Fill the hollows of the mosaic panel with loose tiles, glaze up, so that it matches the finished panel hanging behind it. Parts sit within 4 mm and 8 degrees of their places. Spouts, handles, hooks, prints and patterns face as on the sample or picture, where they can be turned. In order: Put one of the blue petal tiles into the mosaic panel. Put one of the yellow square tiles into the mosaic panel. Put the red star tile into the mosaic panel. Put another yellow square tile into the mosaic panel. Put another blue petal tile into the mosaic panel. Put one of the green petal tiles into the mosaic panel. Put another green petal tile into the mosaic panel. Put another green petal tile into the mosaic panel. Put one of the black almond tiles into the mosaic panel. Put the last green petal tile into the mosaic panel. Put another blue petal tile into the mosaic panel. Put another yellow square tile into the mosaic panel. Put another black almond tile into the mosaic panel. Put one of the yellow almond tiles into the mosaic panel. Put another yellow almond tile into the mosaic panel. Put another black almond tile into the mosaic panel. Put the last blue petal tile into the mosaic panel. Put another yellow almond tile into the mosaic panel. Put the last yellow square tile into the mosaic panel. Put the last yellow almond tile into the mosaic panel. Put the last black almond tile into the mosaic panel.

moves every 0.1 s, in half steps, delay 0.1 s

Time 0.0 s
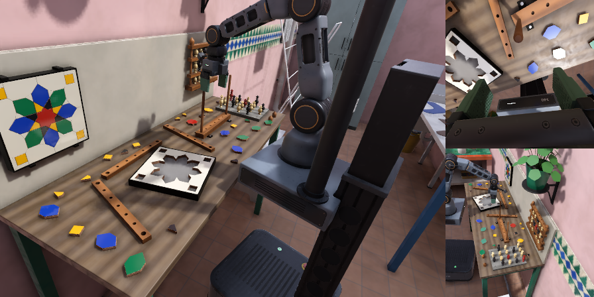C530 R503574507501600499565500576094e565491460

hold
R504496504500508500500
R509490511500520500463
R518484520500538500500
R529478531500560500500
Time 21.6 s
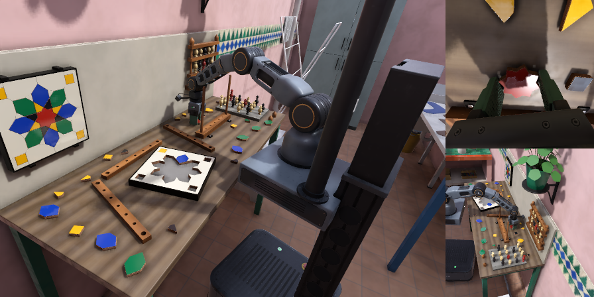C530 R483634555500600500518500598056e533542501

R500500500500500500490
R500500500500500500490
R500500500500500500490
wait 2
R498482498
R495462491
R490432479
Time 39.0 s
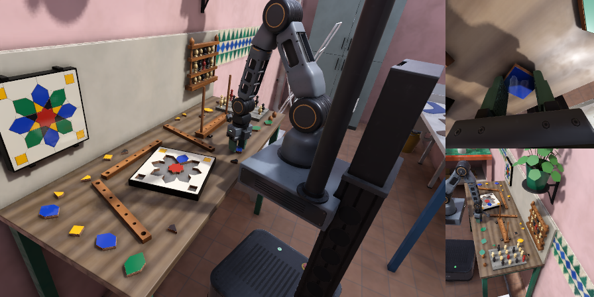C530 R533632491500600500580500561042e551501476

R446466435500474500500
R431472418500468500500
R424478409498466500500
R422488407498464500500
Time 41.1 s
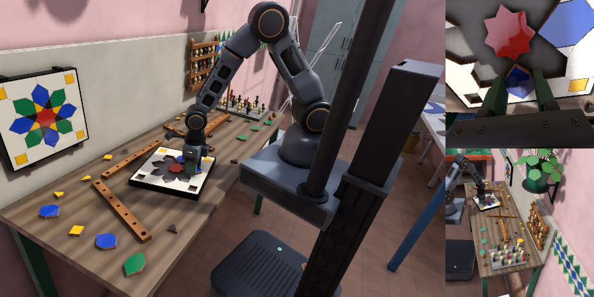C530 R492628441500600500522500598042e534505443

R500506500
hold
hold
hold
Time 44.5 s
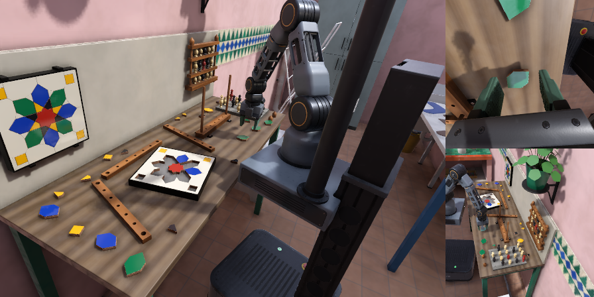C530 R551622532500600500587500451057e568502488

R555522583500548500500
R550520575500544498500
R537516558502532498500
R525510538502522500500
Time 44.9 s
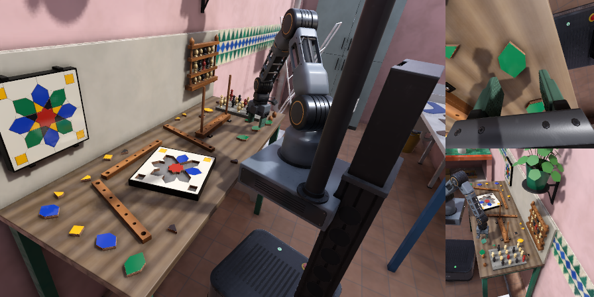C530 R561626547500600500567500426057e572508498

R512504519
hold
hold
hold
hold
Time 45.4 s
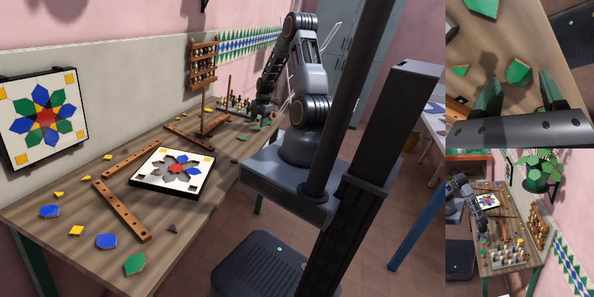C530 R563627550500600500564500423057e573510499

R494518499
R492532499500502500500
R494532499
R498522500500500500460
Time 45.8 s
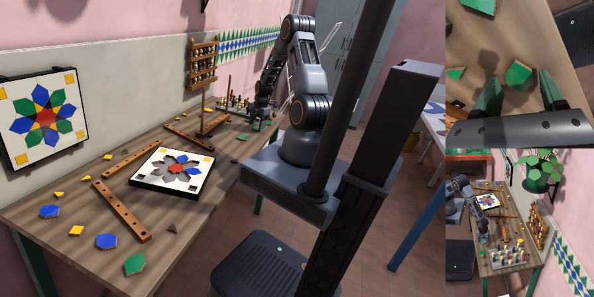C530 R561632550500600500563500423057e572513502

R500514500500500500460
R500508500500500500460
R500504500500500500460
R500500500500500500460
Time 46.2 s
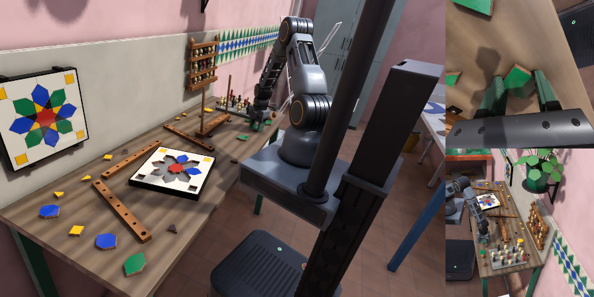C530 R561634550500600500563500423043e571514503

R500500500500500500490
R500500500500500500490
R500500500500500500490
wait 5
R493488491
R484476478
R466470457500502500500
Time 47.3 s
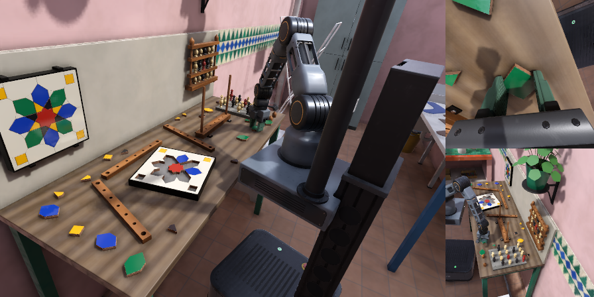C530 R560632548500600500563500423042e571512501

R448470433
R435472416500504500500
R430476407
R426484405498504500500
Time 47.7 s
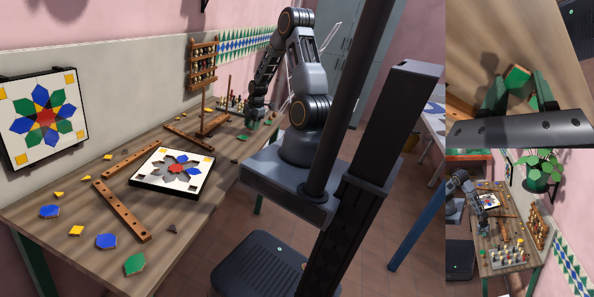C530 R549626533500600501562500421042e565504489

R424494403
R425500401498504502500
R425500401
R425500401500504502500
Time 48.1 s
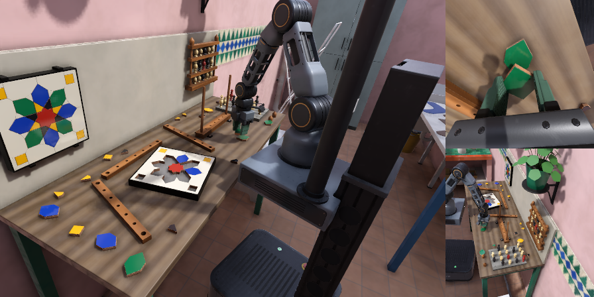C530 R534625512500600500559500420042e557500478

R425500401
R423500401498504502500
R423500401
R425500401498504500500
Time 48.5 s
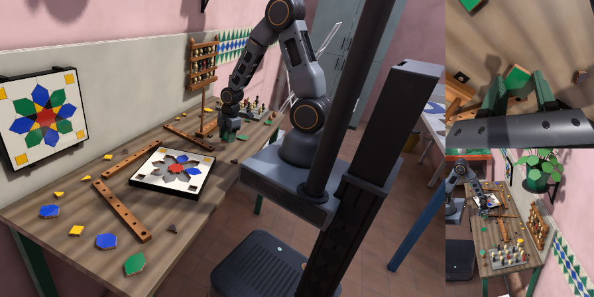C530 R518624491500600501557500418042e549499468

R425500401498504500500
R425500401498504502500
R425500401498504502500
R430500407
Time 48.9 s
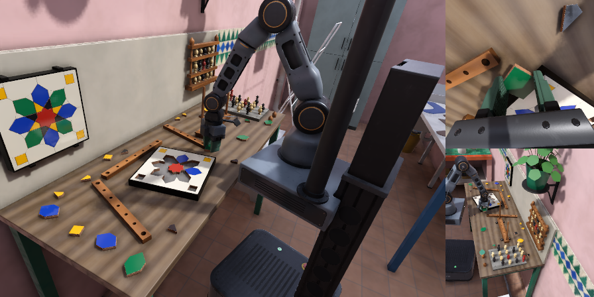C530 R502624470500600501555500416042e541501457

R437502418498502500500
R453508440
R469512461500502502500
R484508482
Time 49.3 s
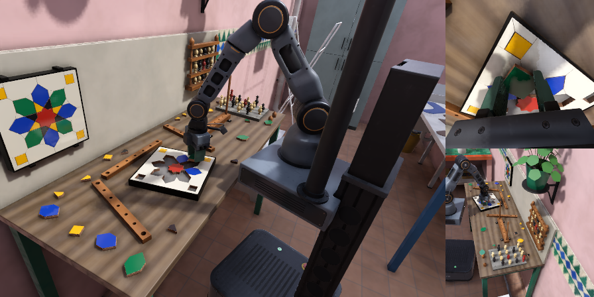C530 R492625455501600500554500416042e536504451

hold
hold
hold
hold
R500506500
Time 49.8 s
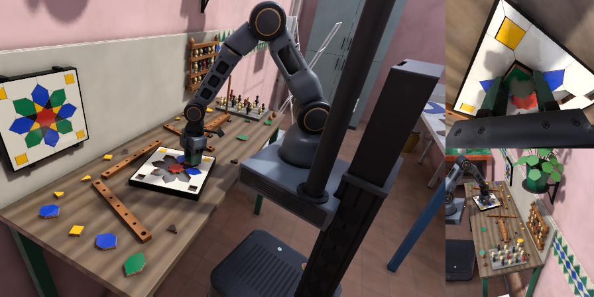C530 R490626453500600500553500415042e535505450

R500510500
R500512500
R500510500
R500508500
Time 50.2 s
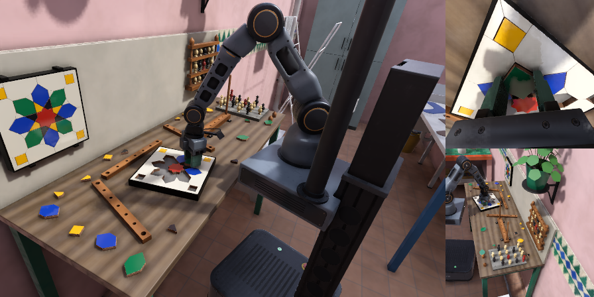C530 R490628453500600500553500415042e533506450

R500506500
R500504500
hold
hold
R500500500500502500510
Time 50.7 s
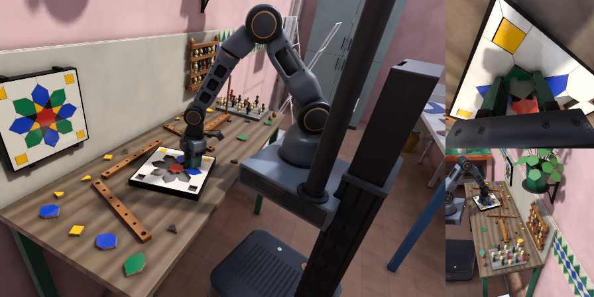C530 R490629453500600500553500415042e533507450

R500500500500502500508
hold
hold
hold
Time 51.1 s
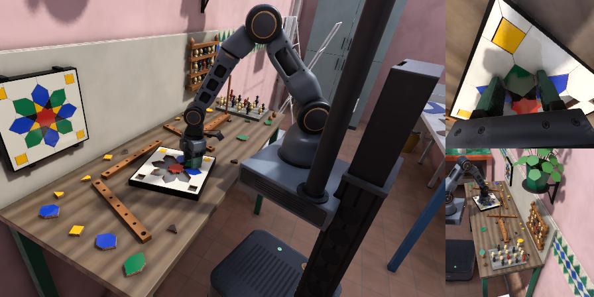C530 R490629453500600500553500415050e533507450

hold
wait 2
R507486509
R518470522500502500507
R538462548500506500500
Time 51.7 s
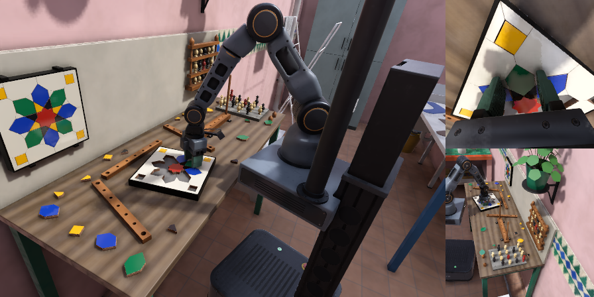C530 R491627454500600500553500415050e534506450

R556464571500510500500
R568474588500512500500
R577484599500512498500
R579492603500512498500
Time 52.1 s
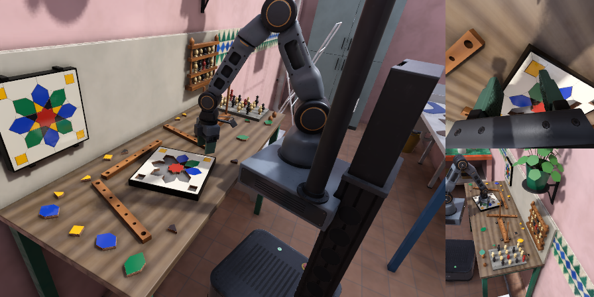C530 R505620473500600500545500411057e547498459

R581498604500514498500
R583500604502514498500
R583500604502512500500
R581502604502512500500
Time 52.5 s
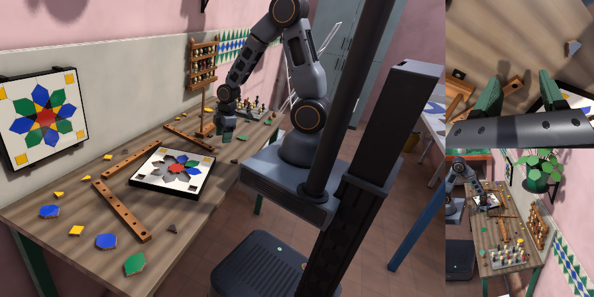C530 R522620495500600499536500407057e555497469

R581504604502514498500
R577504599502512498500
R570504589502512498500
R554504567500508498500
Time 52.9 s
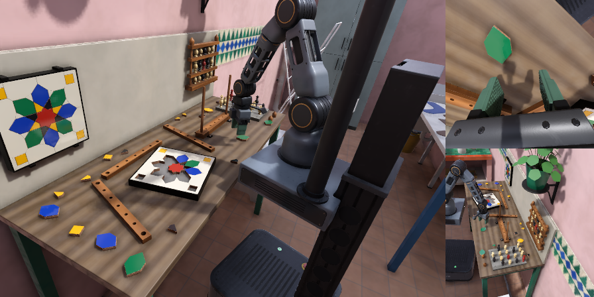C530 R536620513499600500528500404057e561498477

R534504545500506498500
R516502524
hold
hold
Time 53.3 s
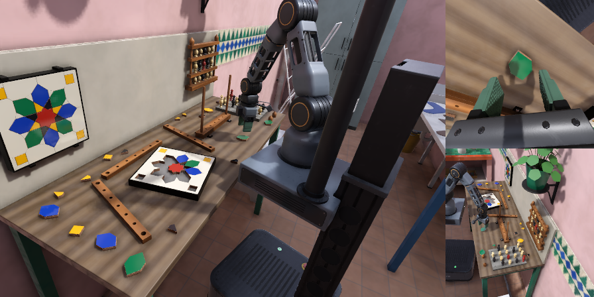C530 R543621521500600500525500403057e564499482

hold
R500520498500506500500
R498538496500510500500
R498542496500508500500
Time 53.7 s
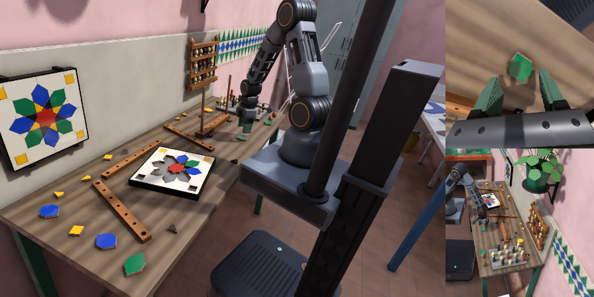C530 R542625521500600500521500402057e562501485

R500534498
R500530500
R500530500500500500460
R500522500500500500460
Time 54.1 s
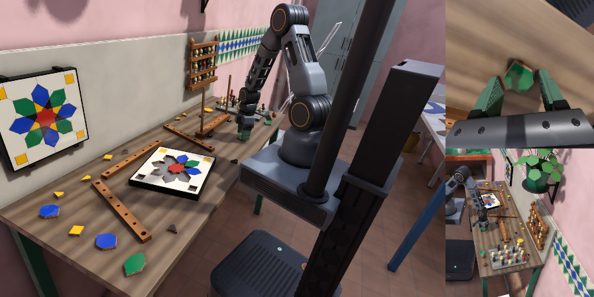C530 R542632521500600500519500402057e559506490

R500510500500500500460
hold
R500500500500500500460
R500500500500500500460
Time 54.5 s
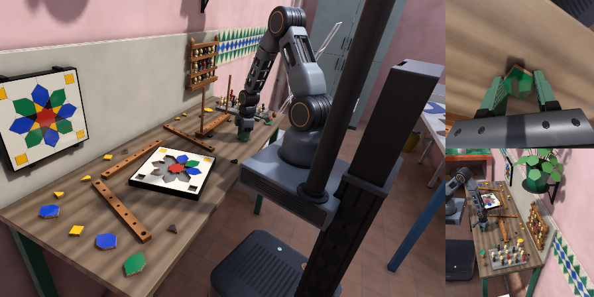C530 R542634521500600500519500402042e559506491

R500500500500500500490
R500500500500500500490
R500500500500500500490
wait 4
R491488491
R478474478500498500500
R456466452500494500500
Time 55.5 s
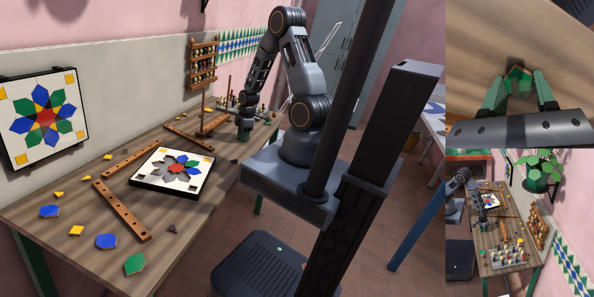C530 R542633520500600500519500402042e559506490

R434468430500490500500
R417472416500488500500
R410478410500488502500
R408488403498490502500
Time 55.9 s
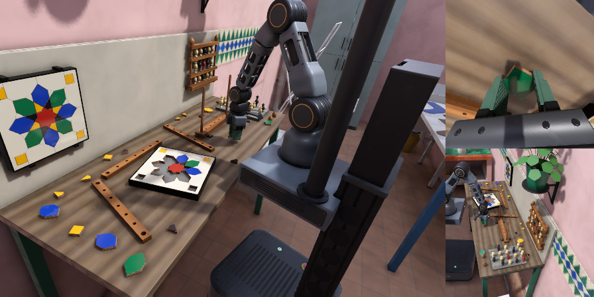C530 R527625504501600501527501404042e553500475

R408496401498490502500
R408498403498488502500
R408498403498488502500
R406500403498488500500
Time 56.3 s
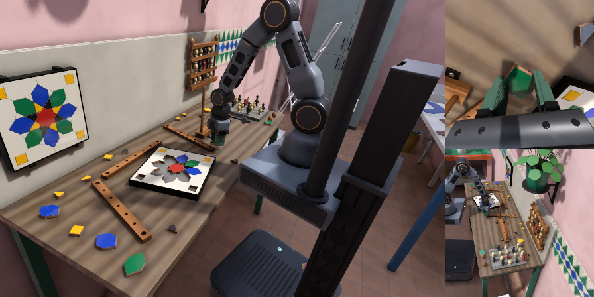C530 R508624483500600501535500406042e544501464

R406500403498488500500
R408500403498488502500
R408500403500488502500
R408500403500488502500
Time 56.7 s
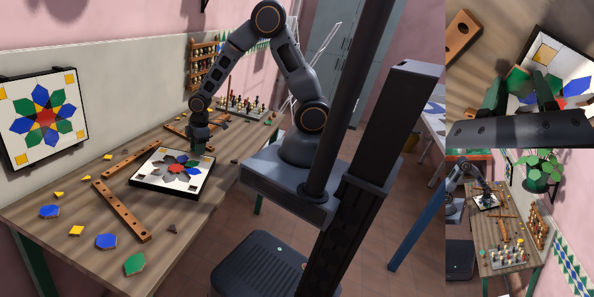C530 R488624463500600500543500410042e534506453

R408500403498488500500
R414500410498490500500
R421504419500490502500
R441508439500492502500
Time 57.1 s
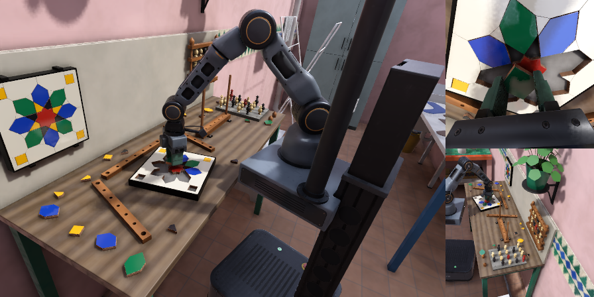C530 R470624443501600500550500414042e526513443

R461512460
R482510482498498500500
R494504495
hold
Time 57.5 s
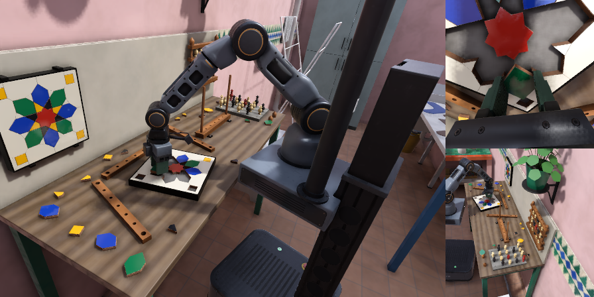C530 R463626436500600500553500415042e523517441

hold
R498504502
R498510504
R498512502
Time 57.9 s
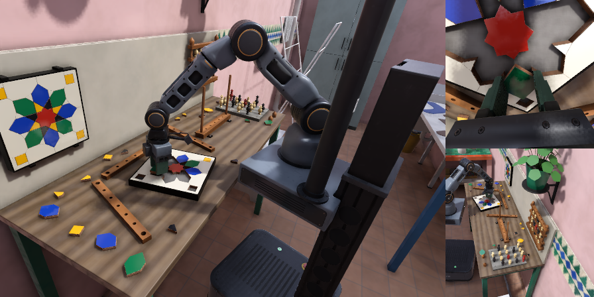C530 R463627436500600500553500415042e522517441

R500510500
R500508500
R500506500
hold
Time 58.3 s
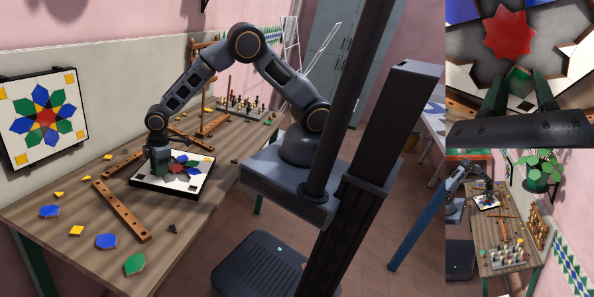C530 R462629436500600500553500415042e521519441

R500500500
hold
hold
R500500500500500500510
R500500500500500500508
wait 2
